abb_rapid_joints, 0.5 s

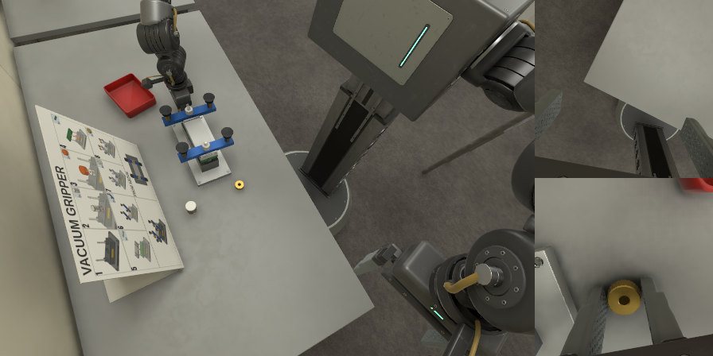R joints 80 54 -122 104 -51 -15 -28, 413 -400 14, 0 0 -100, -27 -96 0, 32. L joints 138 33 -133 94 -75 37 141, 533 342 434, 0 0 -100, 0 -100 0, 110. Torso joints 839. Base. Camera 714 206 840, -38 -25 -89, -73 67 12
T_ROB_R: MoveAbsJ [79.8,53.8,-122.4,103.9,-51.4,-15.0,-27.6], vmax, fine, tool0;
T_ROB_R: g_MoveTo 32.0;
T_ROB_L: MoveAbsJ [137.5,33.3,-132.7,94.2,-75.1,37.1,140.9], vmax, fine, tool0;
T_ROB_L: g_MoveTo 110.0;
Set_torso [839.4];
Set_base [0.0,0.0,0.0];

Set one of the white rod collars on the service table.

T_ROB_R: MoveAbsJ [82.8,55.2,-121.8,107.0,-54.6,-14.5,-25.8], vmax, fine, tool0;
T_ROB_R: g_MoveTo 40.5;
T_ROB_L: MoveAbsJ [137.6,33.4,-132.7,94.3,-75.1,37.1,141.0], vmax, fine, tool0;
